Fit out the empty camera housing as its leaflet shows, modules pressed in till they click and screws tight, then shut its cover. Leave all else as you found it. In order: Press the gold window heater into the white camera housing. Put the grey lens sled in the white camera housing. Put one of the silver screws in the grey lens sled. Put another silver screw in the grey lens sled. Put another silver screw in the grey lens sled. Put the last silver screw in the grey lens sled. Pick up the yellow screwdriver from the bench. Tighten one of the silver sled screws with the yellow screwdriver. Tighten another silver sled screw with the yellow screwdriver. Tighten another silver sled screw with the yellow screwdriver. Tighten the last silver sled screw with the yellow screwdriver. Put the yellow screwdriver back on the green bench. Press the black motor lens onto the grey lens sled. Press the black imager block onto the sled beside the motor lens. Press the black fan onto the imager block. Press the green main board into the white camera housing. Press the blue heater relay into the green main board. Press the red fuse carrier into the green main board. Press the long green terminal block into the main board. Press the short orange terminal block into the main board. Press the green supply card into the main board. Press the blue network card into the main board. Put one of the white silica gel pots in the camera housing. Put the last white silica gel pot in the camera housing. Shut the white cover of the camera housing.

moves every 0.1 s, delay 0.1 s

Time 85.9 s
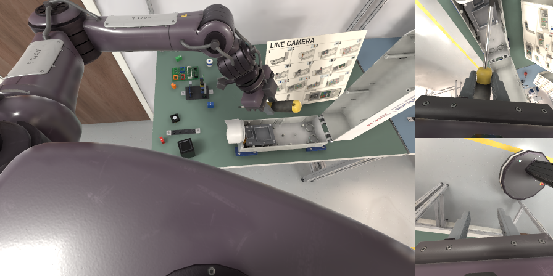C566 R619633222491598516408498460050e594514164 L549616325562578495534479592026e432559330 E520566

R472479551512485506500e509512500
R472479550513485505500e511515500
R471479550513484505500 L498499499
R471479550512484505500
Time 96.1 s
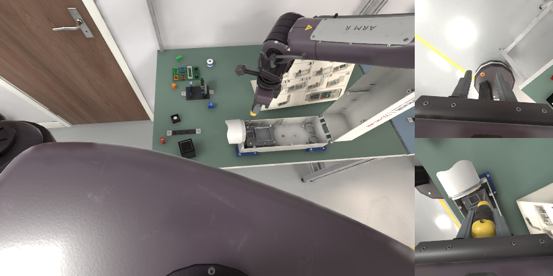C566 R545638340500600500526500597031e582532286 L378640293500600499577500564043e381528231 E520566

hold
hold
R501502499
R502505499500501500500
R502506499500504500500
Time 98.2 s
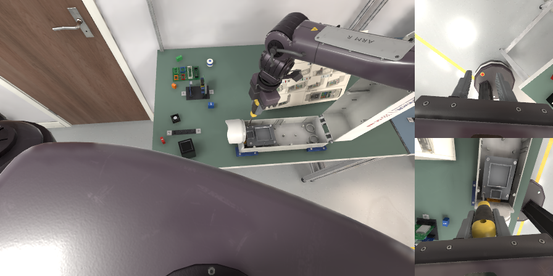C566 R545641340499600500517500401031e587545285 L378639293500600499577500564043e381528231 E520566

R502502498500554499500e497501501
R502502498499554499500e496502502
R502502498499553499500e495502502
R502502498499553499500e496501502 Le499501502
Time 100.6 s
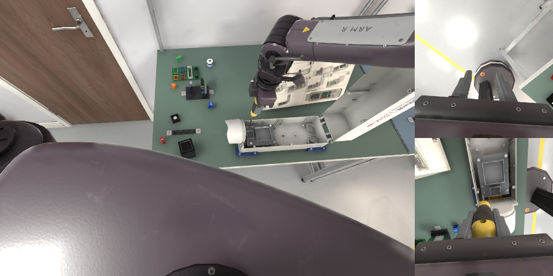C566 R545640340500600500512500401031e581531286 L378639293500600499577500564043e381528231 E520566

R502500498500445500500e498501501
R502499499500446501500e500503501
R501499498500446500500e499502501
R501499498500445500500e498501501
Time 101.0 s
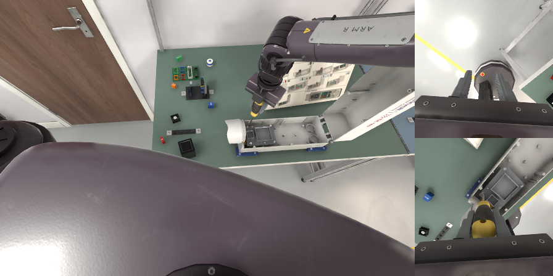C566 R545640340500600500582500443031e581531286 L378639293500600499577500564043e381528231 E520566

R501499498500445500500e500501500
R502499499500445501500e499499500
R502499499500446501500e499502501
R502499499501446500500e498501501
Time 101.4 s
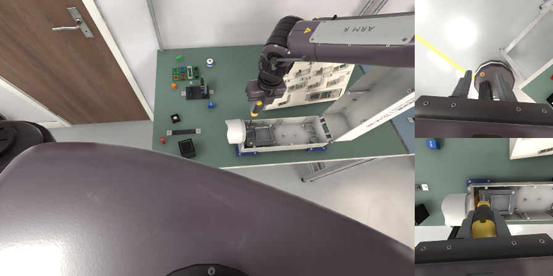C566 R545640340500600500597500524031e581530286 L378639293500600499577500564043e381528231 E520566

R501499499501445500500e497500501
R501499499500445500500e498501501
R501499500500449500500e497502502
R500503499500469500500
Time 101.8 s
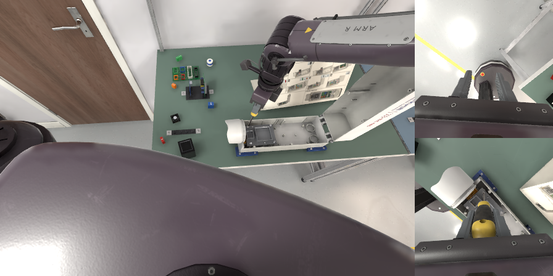C566 R546639340500600500546500589031e581530286 L378639293500600499577500564043e381528231 E520566

R500507498500494500500e501511502
R500505498500522500500
R501503498500545500500
R501503498500555501500
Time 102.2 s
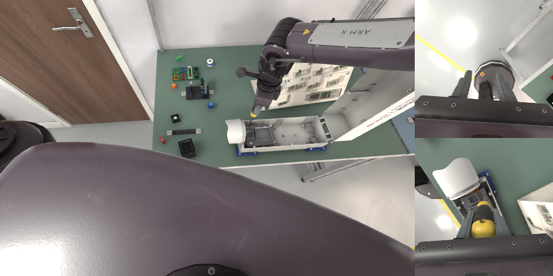C566 R546641340501600500535500594031e582534287 L378639293500600499577500564043e381528232 E520566

R501503498501556501500
R501503498501556500500
R501503498500556500500e502512500
R501503499500557500500
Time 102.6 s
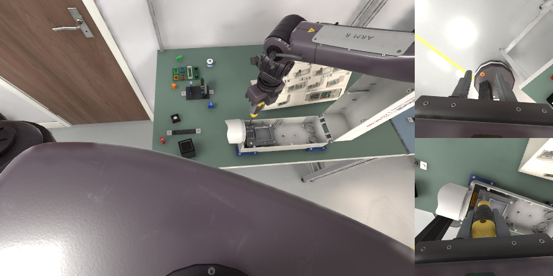C566 R545641340500600500593500537031e586541286 L378639293500600499577500564043e380528232 E520566

R500503499500557500500
R500503498501556499500e501510500
R501503498501556499500e500504501
R501503499500557500500e498502501
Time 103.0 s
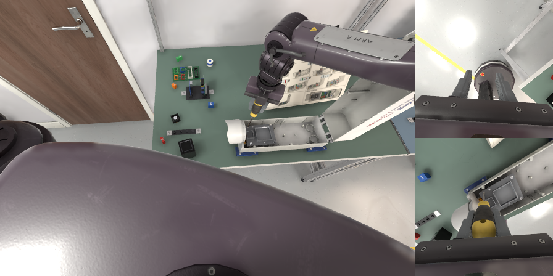C566 R545641340500600500589500454031e587545286 L378639293500600499577500564043e381528232 E520566

R501503500500557500500e497500502
R501503499500556499500e498502503
R501503499500556499500e497502502
R501503499500556500500e496500502 Le499502501
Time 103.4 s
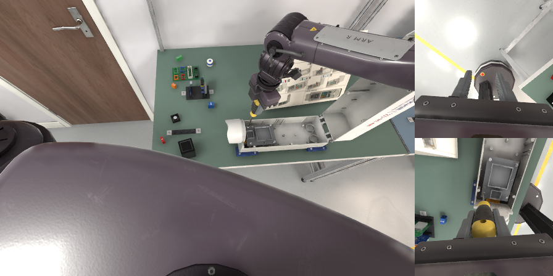C566 R545641341500600500523500403031e587545286 L378639293500600499577500564043e381528232 E520566

R502503499500556500500e498501501
R502503499500557500500e497502502 Le499501502
R502503499500557500500e497504501 Le500502502
R501503499500556499500e497504502
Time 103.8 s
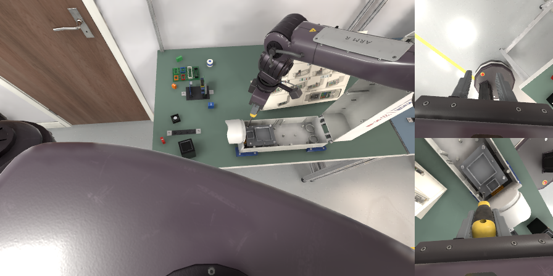C566 R545641341499600500441500419031e587545286 L378640293500600499577500564043e380529232 E520566

R502503498500556499500e497502501
R502503498500556500500e499501501
R502503498500552500500
R502503498500533500500
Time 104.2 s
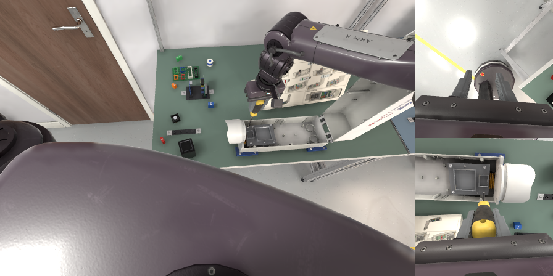C566 R545641341500600500400500491031e587545286 L378639293500600499577500564043e381528231 E520566

hold
R501503498
R501503498500501500500
R501502498
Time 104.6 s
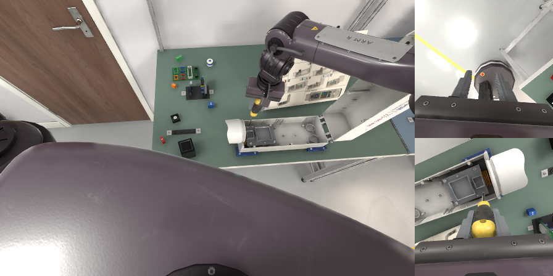C566 R545641341500600500402500519031e587547286 L378639293500600499577500564043e381528231 E520566

R501499498500498500500
R501495498500491500500
R500495498500473500500
R499497498500455500500e493485503
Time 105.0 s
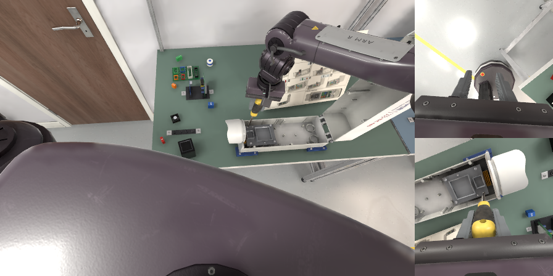C566 R545640341500600500401500513031e587546285 L378639293500600499577500564043e381528231 E520566

R499498498500447500500
R500498498500445500500
R500499497500446500500
R500499498500446500500e491484502
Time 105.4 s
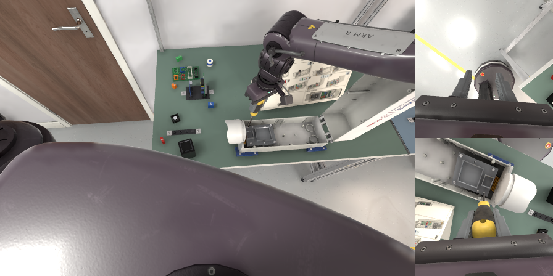C566 R545640341500600500419500441031e585540286 L378639293500600499577500564043e381528231 E520566

R501499498500445500500
R501499498500445500500
R500499497501446501500e490485501
R501499497501446501500e494489500
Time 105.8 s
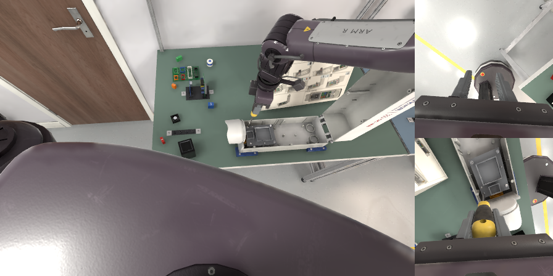C566 R545640340500600499491499400031e582534286 L378639293500600499577500564043e380528231 E520566

R502498497500445500500e499499500
R502499498500445500500e498501501
R502500499500446500500e497499501
R501499499500446500500e498501501
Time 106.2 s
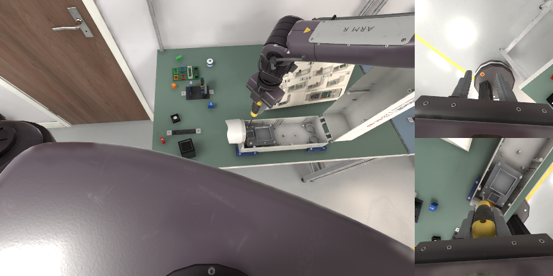C566 R545640340500600500569500427031e581531286 L378639293500600499577500564043e381528231 E520566

R501499498500445500500e500501500
R502499498500445500500e499500500
R502499499500445501500e499499500
R501499499500445501500e499501501
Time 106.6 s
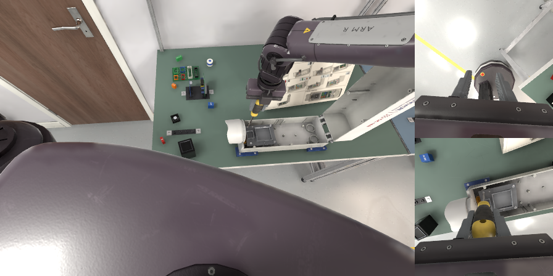C566 R545640340501600500600500503031e581530286 L378639293500600499577500564043e381528231 E520566

R502499499501446500500e499501501
R501499499501446500500e499502501
R501499499500445500500e497500501
R501500499500449500500e496502502
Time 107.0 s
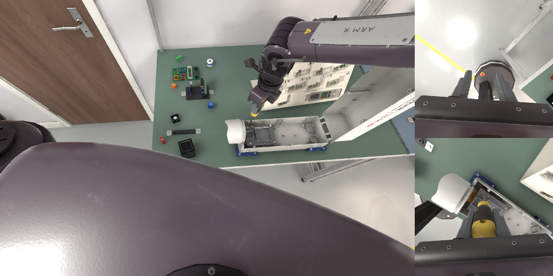C566 R546640340500600500564500577031e581530286 L378639293500600499577500564043e380528231 E520566

R501503499500469500500
R501506499500494500500
R500505498500522500500
R500503498500545500500
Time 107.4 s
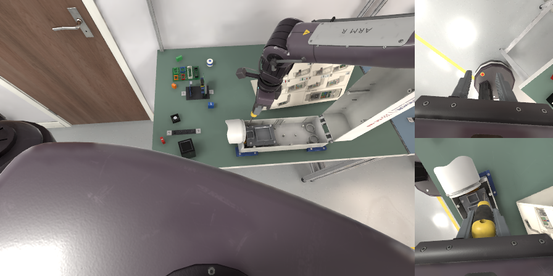C566 R546641340500600500523500597031e581531287 L378639293500600499577500564043e381528231 E520566

R501503498501554500500
R501503498501556501500
R501503498501556500500
R500503499500556500500e504515500
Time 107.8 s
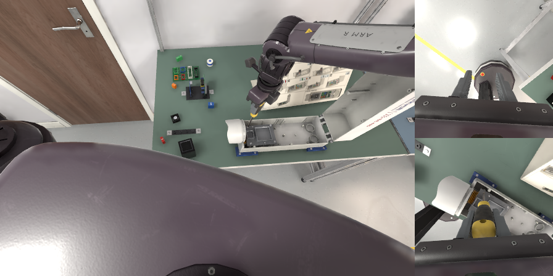C566 R546641340500600500583500556031e585538286 L379639293500600499577500564043e381528232 E520566

R500503499500557500500
R500503498501557500500
R501503498501556500500e503512499 Le499502502
R501503499500556500500e499505501
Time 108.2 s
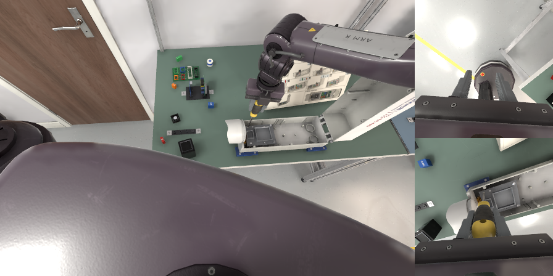C566 R545641340500600500596500473031e587544286 L378639293500600499577500564043e381528232 E520566

R501503499500557499500e497504502
R500503499500557499500e497503502
R501503499500556499500e496500502
R501503499500556499500e496501502
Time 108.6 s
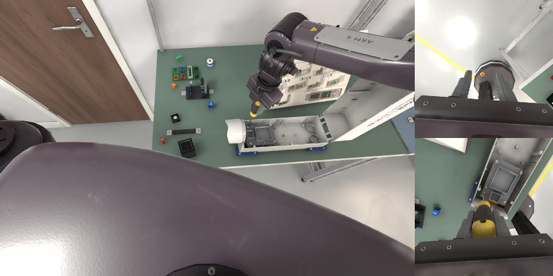C566 R545641340500600500543500410031e587545286 L378639293500600499577500564043e381528231 E520566

R502503499500556500500e498502501
R502503499500556500500e497502501 Le499499504
R502503499500557500500e496502502 Le500502502
R501503499500556499500e497503502
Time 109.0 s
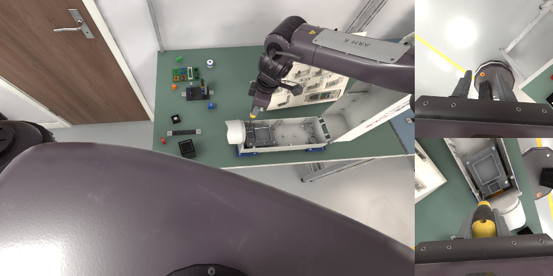C566 R545642341499600500460500408031e587546286 L378640293500600499577500564043e380529232 E520566

R501503499500556499500e496502502
R502503499500556500500e498503501 Le499502502
R502503498500555500500e500503501
R502503498500552500500e499504500
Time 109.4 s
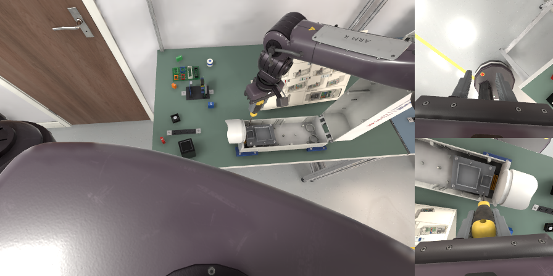C566 R545641341500600500405500470031e587545286 L378639293500600499577500564043e381528231 E520566

R502503498500532500500
R501503498500511500500
hold
hold
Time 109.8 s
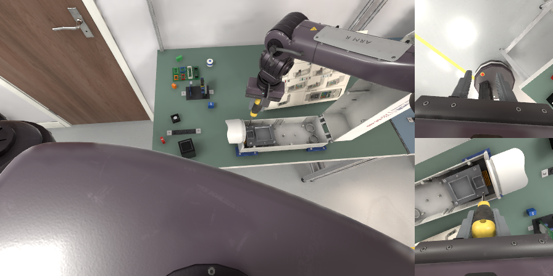C566 R545641341500600500402500520031e587546286 L378639293500600499577500564043e381529231 E520566

R501499498500497500500
R501495498500491500500
R500495498500473500500
R499496498500455500500e492486503
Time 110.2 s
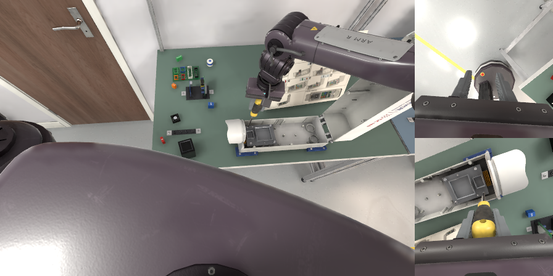C566 R545641341500600500401500513031e587545285 L378639293500600499577500564043e380528231 E520566

R499498498500447500500e491482503
R499498498500445500500
R500499497500445500500
R501499498500446500500
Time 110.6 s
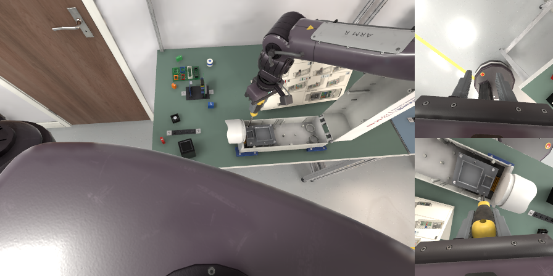C566 R545640341500600500420500441031e584539286 L378639293500600499577500564043e381528231 E520566

R501499498500446501500e491484501
R501499497500445501500
R501499497501445500500
R501499497501446500500e495495501
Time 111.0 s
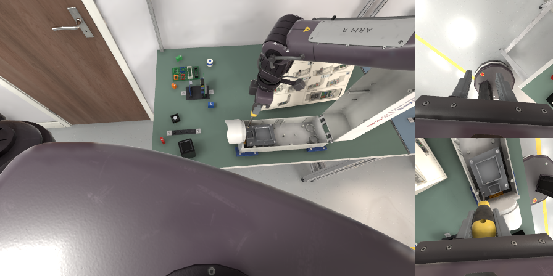C566 R545640340500600499491499400031e581532286 L378639293500600499577500564043e380528231 E520566

R501499498500446500500e499499500
R501499498500445500500e499502501
R502499498500445500500e501502500
R502500498500446500500e498501501
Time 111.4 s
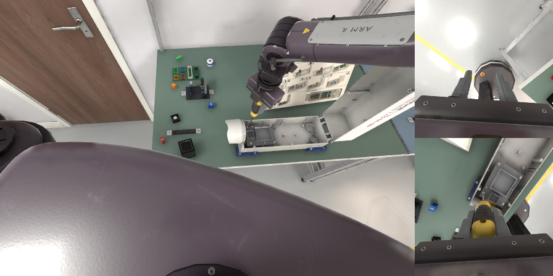C566 R545640340500600500569500428031e581530286 L378639293500600499577500564043e381528231 E520566

R501500498500446501500e499499500
R501498499500445501500e500501500
R502498499501445500500e499502501
R502499499501446500500e499502501
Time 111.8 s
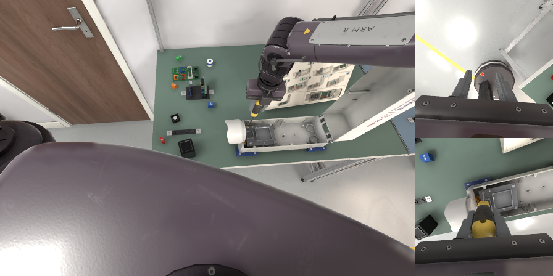C566 R545640340500600500600500503031e581530286 L378639293500600499577500564043e381528231 E520566

R502500499500446500500e498501501
R502500499500445500500e498501501
R501499500500445500500e498501501
R500499500500449500500e497503502
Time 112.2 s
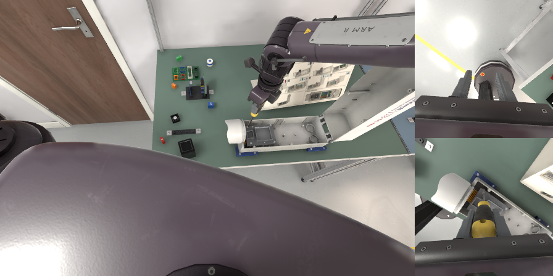C566 R546640340500600500564500577031e581530286 L378639293500600499577500564043e381528231 E520566

R500503499500469500500
R501506498500494500500e500510502
R501505498500522500500
R501503498501545500500
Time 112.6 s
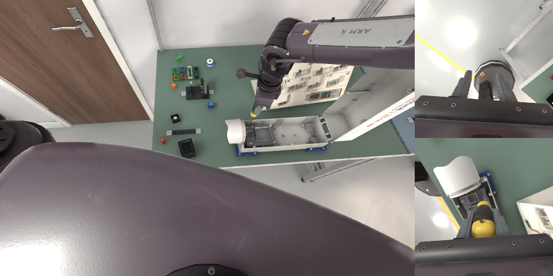C566 R546641340500600500522500597031e581532287 L378639293500600499577500564043e381528231 E520566

R501503498501554500500
R501503498500556501500
R501503498500557500500
R500503498501557500500e504512499
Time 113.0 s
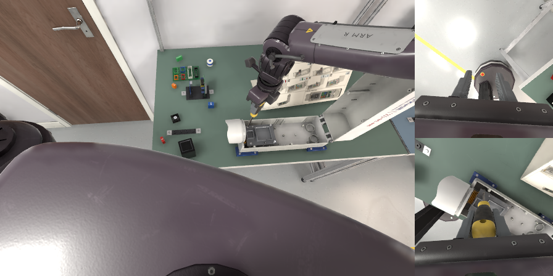C566 R546641340500600499583500556031e585539286 L379639293500600499577500564043e381529231 E520566

R500503498501556500500 Le499499504
R500503499501556500500
R501503499500556500500e500510501 Le499499503
R501503499500557500500e500506501
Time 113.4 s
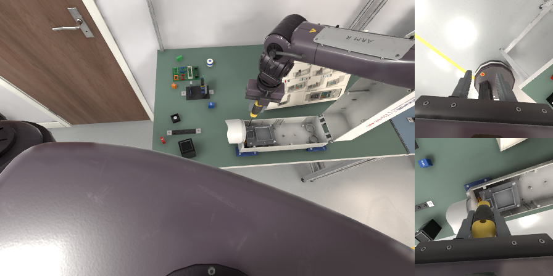C566 R545641340500600500597500474031e587545286 L378639293500600499577500564043e381528232 E520566

R501503499500557499500e498504502
R501503499500556499500e496501502
R501503499500556499500e496502501
R501503499500557499500e496502502
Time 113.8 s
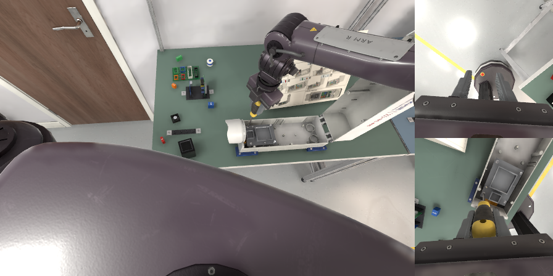C566 R545641340499600500543500410031e587545286 L378639293500600499577500564043e381528232 E520566

R501503499500556499500e497504502
R502503499500556500500e497502502 Le499502501
R502503499500556500500e497499502 Le499501502
R502503499500557500500e498502501
